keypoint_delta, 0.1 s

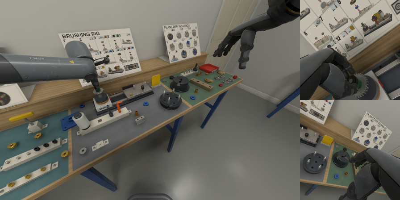R 291 134 376, 0 100 0, -17 0 99, 96, tips 17 -13 122, 29 106 123, 6 107 125, -18 107 121. L -305 316 481, 0 100 -1, 56 0 -83, 22, tips 17 -28 123, 25 -66 124, 6 -65 125, -13 -40 67. Base. Head 0 42. Camera 1342, 0 67 74, 100 0 0

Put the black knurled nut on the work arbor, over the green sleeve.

R499499499500500500500500500 L499500499482500497518500502t500497500i499502500m500501500r500500500 B500500500 E500500
